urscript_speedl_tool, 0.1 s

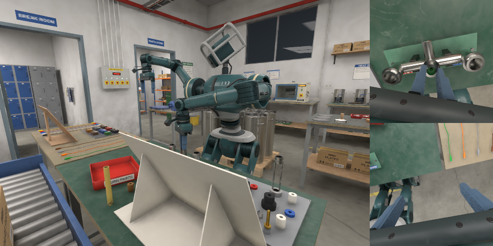R -250 32 1217, 0 100 0, -72 0 70, 110. L -12 294 836, 0 100 0, -37 0 93, 20. Base. Camera 395, 0 20 98, 100 2 0

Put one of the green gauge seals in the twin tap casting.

speedl(in_tool([0.000, 0.000, 0.000, 0.00, 0.00, 0.00]), a=5) # right
rq_move(0) # right
speedl(in_tool([0.000, 0.000, 0.000, 0.00, 0.00, 0.00]), a=5) # left
rq_move(195) # left
set_base([0.000, 0.000, 0.00])
